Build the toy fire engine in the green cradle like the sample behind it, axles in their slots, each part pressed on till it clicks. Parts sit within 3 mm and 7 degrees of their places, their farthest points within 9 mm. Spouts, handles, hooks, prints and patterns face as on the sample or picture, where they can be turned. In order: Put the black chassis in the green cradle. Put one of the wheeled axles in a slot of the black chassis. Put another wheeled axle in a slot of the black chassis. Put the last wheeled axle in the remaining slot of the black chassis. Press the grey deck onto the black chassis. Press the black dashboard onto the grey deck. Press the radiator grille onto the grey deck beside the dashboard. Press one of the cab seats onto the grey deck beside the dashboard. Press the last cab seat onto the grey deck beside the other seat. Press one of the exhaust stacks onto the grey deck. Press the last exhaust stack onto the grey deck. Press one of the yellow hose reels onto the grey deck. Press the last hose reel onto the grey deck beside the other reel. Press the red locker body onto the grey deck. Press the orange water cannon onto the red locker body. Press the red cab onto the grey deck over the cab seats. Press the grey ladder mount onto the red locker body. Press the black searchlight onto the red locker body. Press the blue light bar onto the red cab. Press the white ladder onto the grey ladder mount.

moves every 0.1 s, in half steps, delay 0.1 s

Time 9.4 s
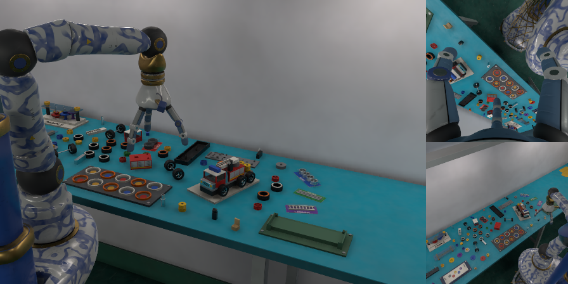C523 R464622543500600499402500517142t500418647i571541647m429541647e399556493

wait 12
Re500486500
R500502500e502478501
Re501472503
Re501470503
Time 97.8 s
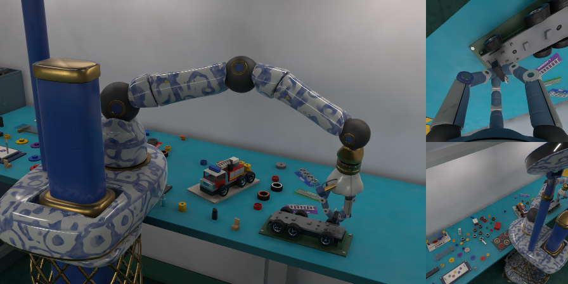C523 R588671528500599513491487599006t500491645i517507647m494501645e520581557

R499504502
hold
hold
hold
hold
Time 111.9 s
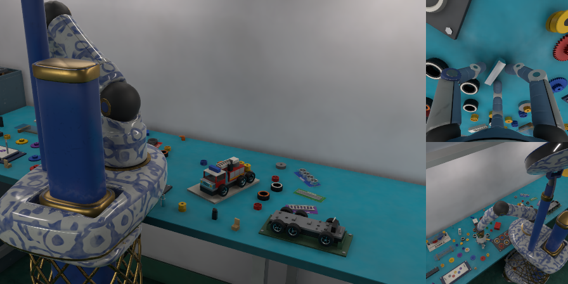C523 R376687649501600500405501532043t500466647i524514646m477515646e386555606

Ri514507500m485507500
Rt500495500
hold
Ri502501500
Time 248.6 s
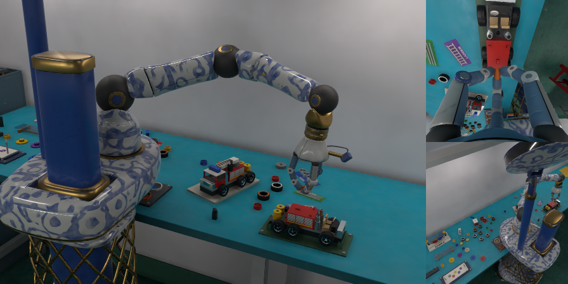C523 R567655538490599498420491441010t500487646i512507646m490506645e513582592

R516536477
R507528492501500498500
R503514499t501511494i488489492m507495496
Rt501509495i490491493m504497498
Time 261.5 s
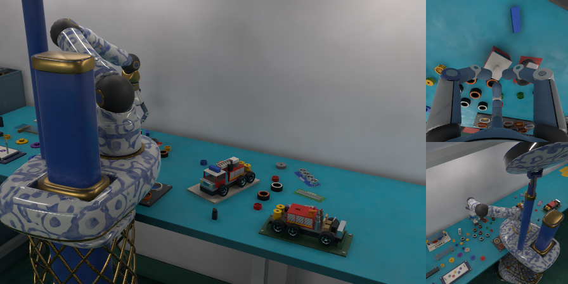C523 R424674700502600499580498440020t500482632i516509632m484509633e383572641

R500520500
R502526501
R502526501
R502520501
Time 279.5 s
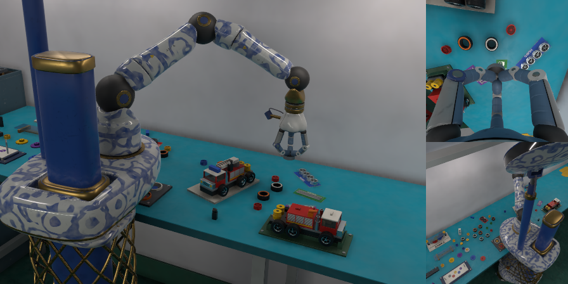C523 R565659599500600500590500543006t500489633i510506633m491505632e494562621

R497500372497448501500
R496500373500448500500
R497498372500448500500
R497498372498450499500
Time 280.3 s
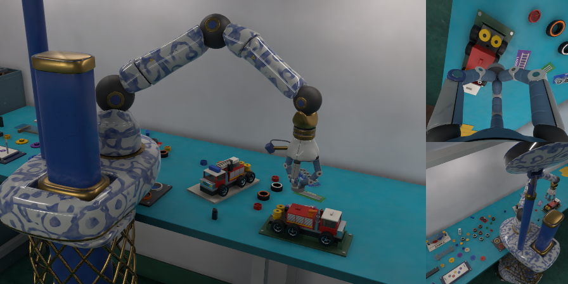C523 R564659547499600499545501589006t500489633i510506633m491505632e503559590

R498528462500496500500
R499526486
R500516496
R500506500498500499500
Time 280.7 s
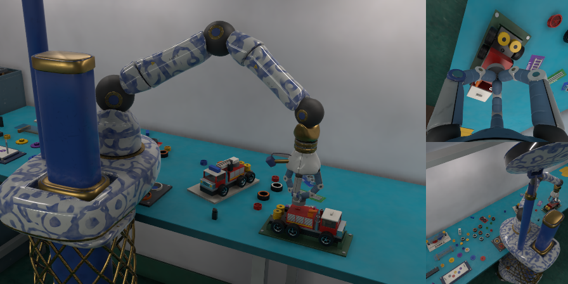C523 R563665540499600500542501591006t500489633i510506633m491505632e506563583

hold
hold
R502504501503500499500
R502508501505500498500
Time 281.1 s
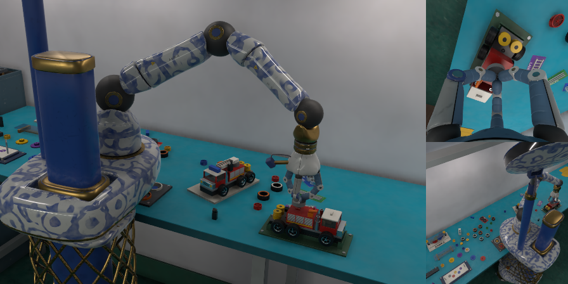C523 R563665540499600499542501591006t500489633i510506633m491505632e506563583

R500510500
R500508500
R501510503t500508494i490492491m509495494
R500510500
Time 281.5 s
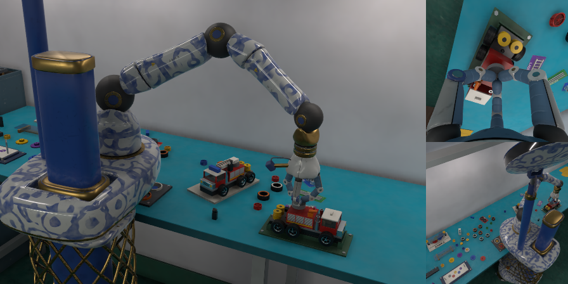C523 R563667540500600501542499591006t500489633i510506633m491505632e507564582

R500512500
R500510500
R500506500
hold
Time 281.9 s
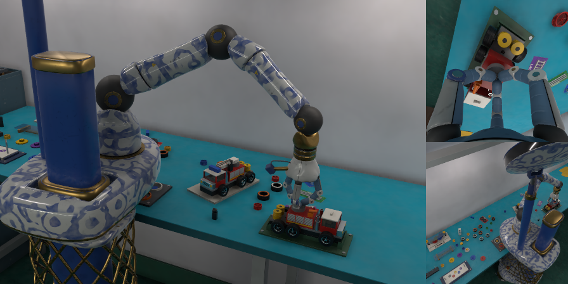C523 R563669541500600501542499591006t500489633i510506633m491505632e507565582

hold
R500510500
R500516500
R500522500
R500528500
R502526501502500501500t500508496i489494493m510494493
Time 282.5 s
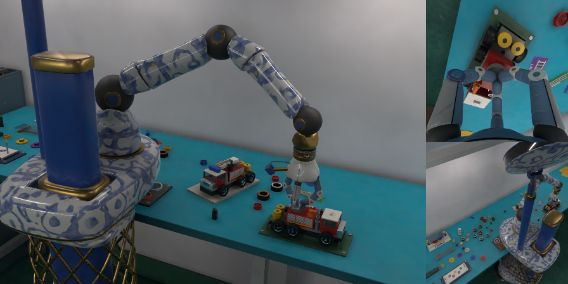C523 R563670540500600501542499591006t500489631i510506631m491506631e507565581

R502526501
hold
hold
R502516501t500506498i492495496m507495496
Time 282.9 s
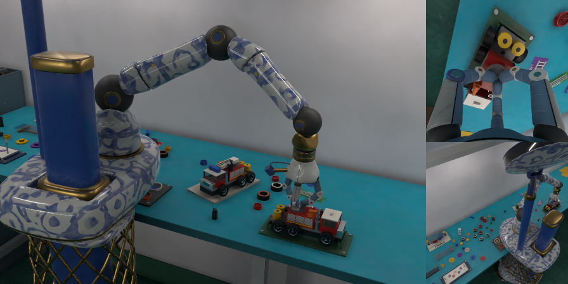C523 R563670540500600502542498591006t500489631i510506631m491506631e508566581

R502508501t500502500i497498499m503498499
R502502501t500499500i500501500m500501500
R500498500t500498500i501501500m499501500
Rt500498500i502501500m498501500
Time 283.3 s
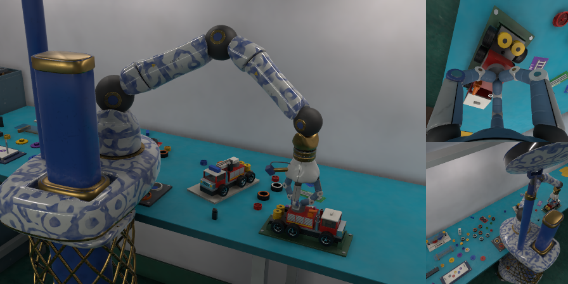C523 R563670541500600502542498591007t500488631i511506631m491506631e507565581

R500498500t500497500i503501500m497501500
Rt500494500i506503500m493503500
R500494500t500493501i506503501m493504501
R500490500t500494501i505503501m494503501
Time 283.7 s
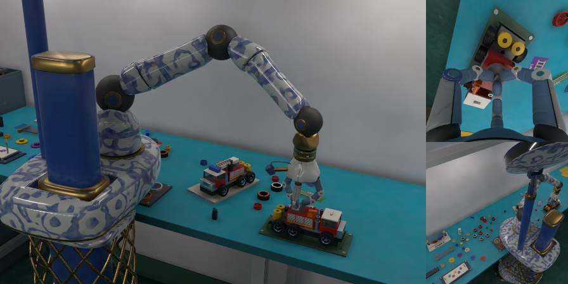C523 R563670540500600502542498591016t500484631i514508631m487508631e507565581

R500486500m496502501
R500480500t500498501m498501501
R500476500
R499476502
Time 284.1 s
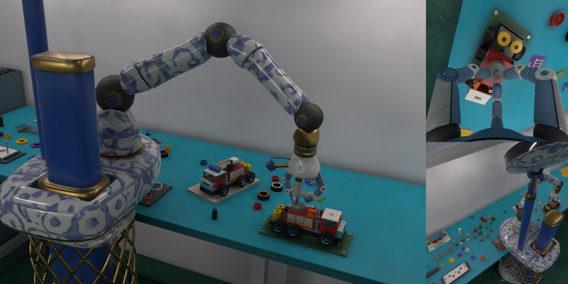C523 R563666540500600502542498591026t500479632i518510632m482511632e507563581

R499478502e495492509
R500482500
R500490500
hold
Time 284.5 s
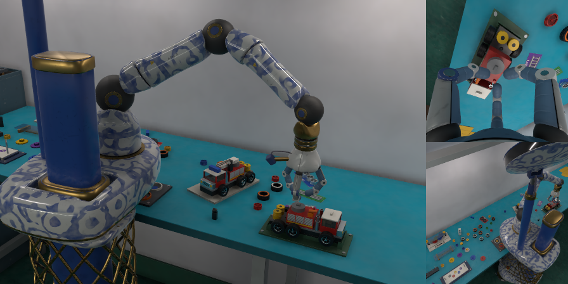C523 R563662541500600502542498591026t500478633i518511632m482511632e505561582

R500498500
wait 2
Ri501500501m499500501
Rt500493506i507504506m493504506
Rt500476514i523513515m477513515
Rt500456515i538522515m462522515
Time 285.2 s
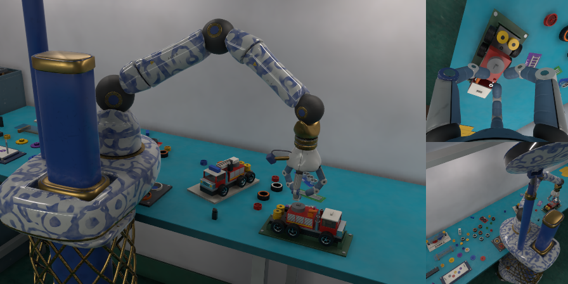C523 R563662541500600502542498591029t500477634i519511634m481511634e505561582

Rt500451508i544526508m456526508
Rt500463501i534520501m466519501
Rt500479497m481511497
Rt500492498i507504498
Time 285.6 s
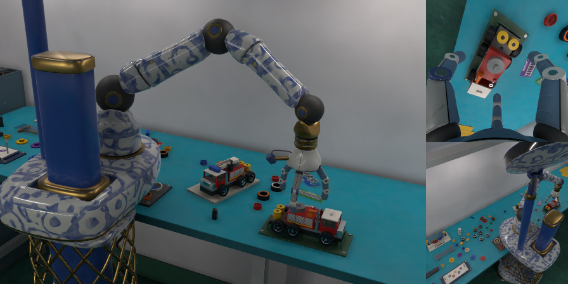C523 R563662541500600502542498591132t500426648i564537648m436537649e505561582

Rt500497499
Rt500505500i498499499m502499499
R500498500t500513500i493496500m507496500
R500494500t500514500i490494500m510494500
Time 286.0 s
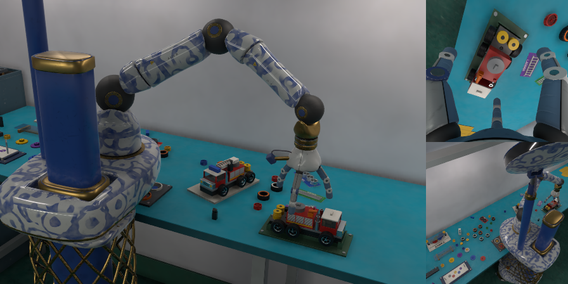C523 R563662541500600502542498591142t500419647i570541647m430541647e505561582

R500490500t500510500i490494500m510494500
R498486499t500506500i491494500m510494500
R496484500t500504500i491494500m510494500
R492482502t500504500i490494500m510494500
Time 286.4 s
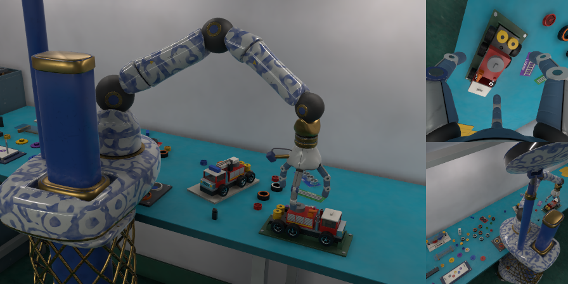C523 R563660541500600502542498591118t500434647i559534647m442534647e505560582

R486480504t500505500i490495500m510494500
R481482505t500506500i490495500m510494500
R475486507t500508500i490495500m510494500
R470490508500502500500t500508500i490494500m510494500
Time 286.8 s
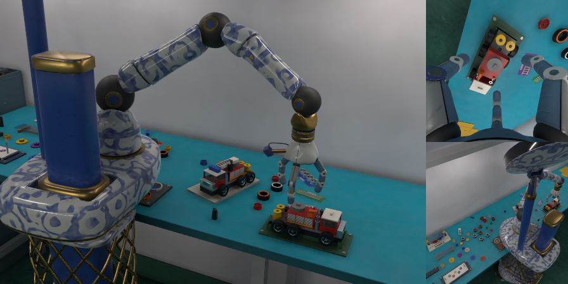C523 R561656541500600502542498591096t500440647i547527647m453527647e502557583

R465494510500504500500t500508500i490494500m510494500
R462498511499506502500t500508500i490494500m511494500
R459500511499506502500t500508500i489494500m511494500
R456500512499508502500t500511500i489494500m511494500
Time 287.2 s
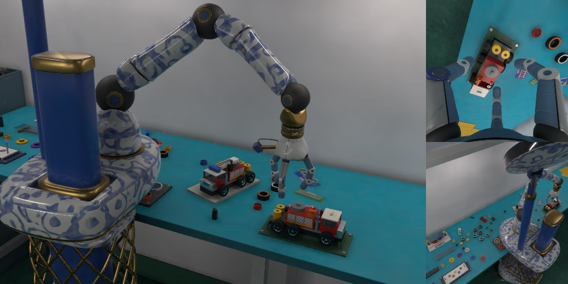C523 R554655543500600501544499590072t500449647i536521647m465520647e498551586

R452500512500510500500t500512500i489494500m511494500e478478518
R452500512500510500500t500512500i489493500m510494500
R454500513499510502500t500513500i495497500m505497500
R454500513499510502500t500513500i495497500m504498500
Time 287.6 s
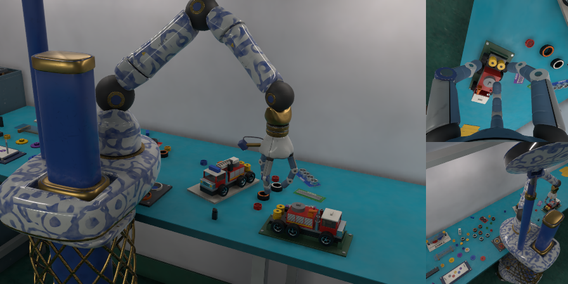C523 R544655546501600501550499586044t500463647i524514647m477513647e493546589

R454500513499510502500t500510500i498499500
R454500513499510502500t500503498i493496497m507496497
R455502511499510502500t500502500i499499500m501499500
R454502513499510502500t500503499i497498499m503498499
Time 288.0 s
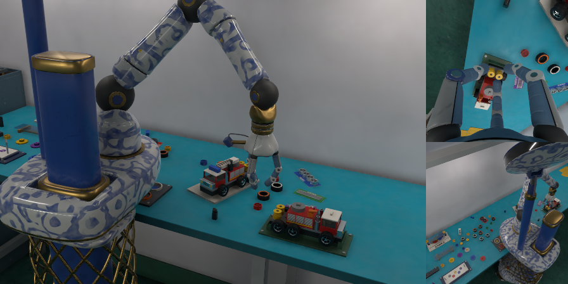C523 R534655548500600500556500583029t500475647i519511647m482511647e488541591

R454504513499510502500t500509498i493496497m507496497
R454506513502510501500t500501500i501501500m498501500
R455510511500510500500t500500501m497502501
R455514511499510502500i505503502e487492511
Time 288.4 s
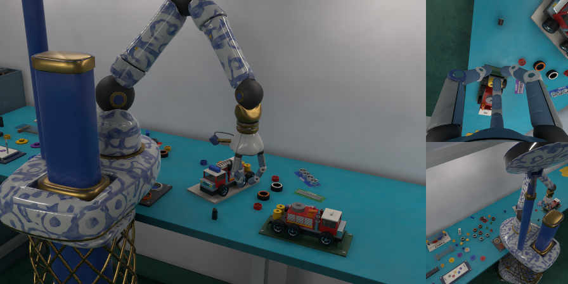C523 R524656551500600500562500578017t500481645i514508645m487508644e482537592

R456516512499510502500
R459520511499510502500
R463522509499510502500
R465524510499508502500
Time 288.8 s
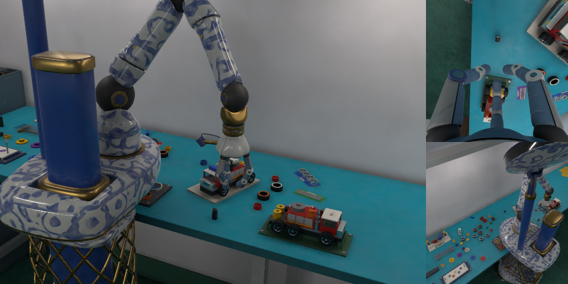C523 R515659553500600499568501573026t500478647i518511646m482510646e480535594

R470524508500508500500
R474524506500508500500
R478524506500506500500
R483526506500504500500
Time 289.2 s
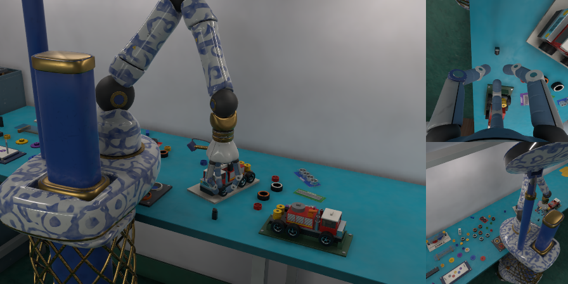C523 R508664554499600499572501569026t500478647i518511646m482511646e480535593

R486524504
R487524502499502502500
R492522502
R495520502500502500500
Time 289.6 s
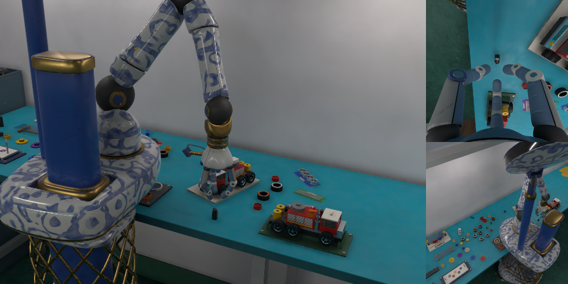C523 R505669555499600498574502567026t500478647i518511646m482511646e483537591

R497518501
R497514501
R500512500
R500510500
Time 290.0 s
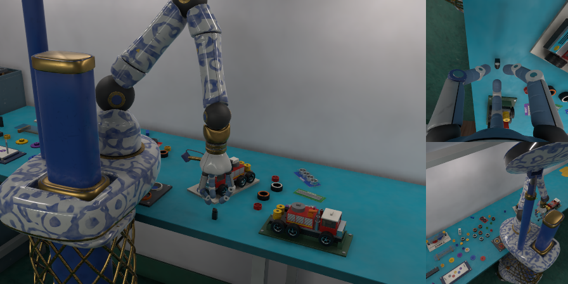C523 R504673556499600498574502567026t500478647i518511646m482511646e485538589

R500506500
R500504500
hold
hold
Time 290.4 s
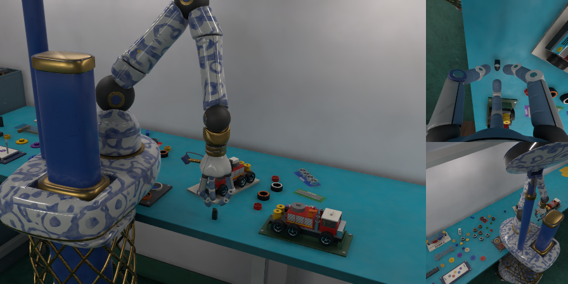C523 R504675556499600498574502567026t500478647i518511646m482511646e486539588

hold
R500514500
R500530500
R500538500500502500500
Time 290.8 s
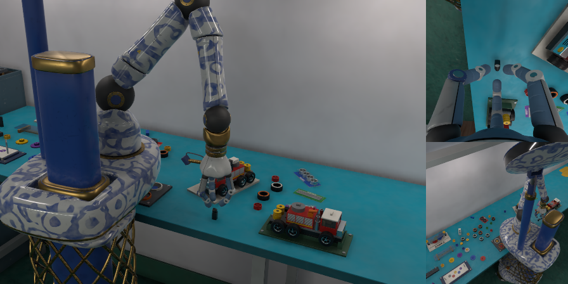C523 R504676556499600499574502567026t500478647i518511646m482511646e487540587

R500536500
R502528501501502498500e518518480
R502520501
R500508500
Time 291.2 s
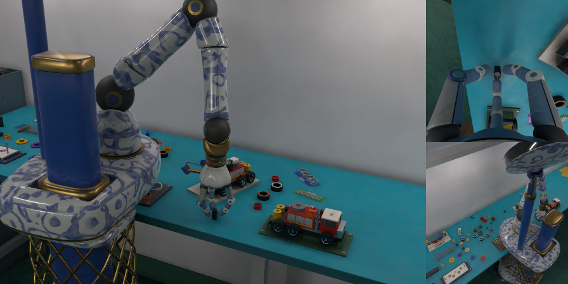C523 R504684556499600499575502566026t500478647i518511646m482511646e492545583

hold
hold
R500500500t500503500i498499500m502499500
Rt500505500i496498500m504498500
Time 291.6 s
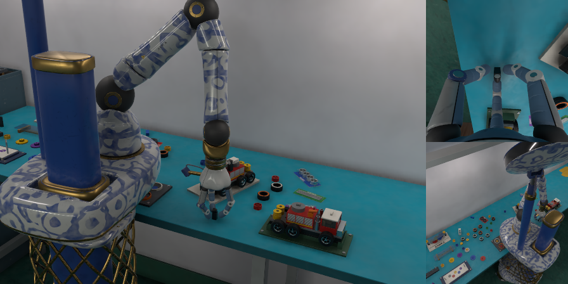C523 R504685556499600499575501566026t500478647i518511646m482511646e493545581

Rt500505500
Rt500505500i496498500m504498500
Rt500505500i496497500m504497500
Rt500505500i496497500m504497500
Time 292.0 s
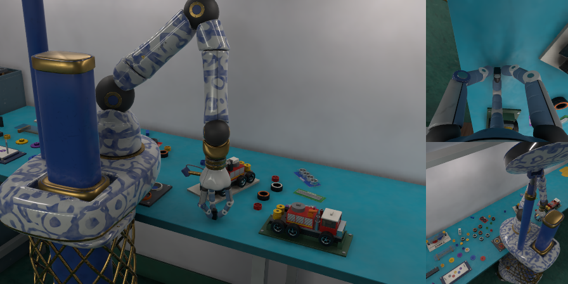C523 R504685556499600499575501566016t500484647i514509647m486508647e493545581

Rt500503500i496497500m504497500
Rt500504498i494497497m506497497
Rt500509495i488493493m512494493
Rt500513492i484490489m516491489
hold
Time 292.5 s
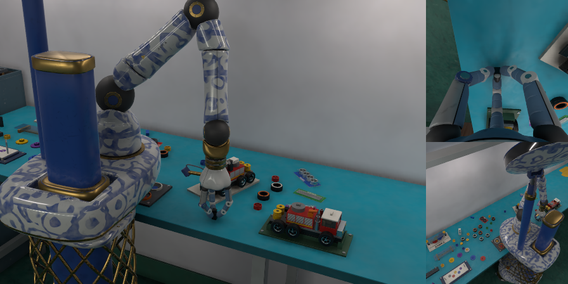C523 R504685556499600499575501566012t500486647i512507647m488507647e493545581

hold
Rt500510495i487492492m511494493
Rt500508496i490494494m509495495
hold
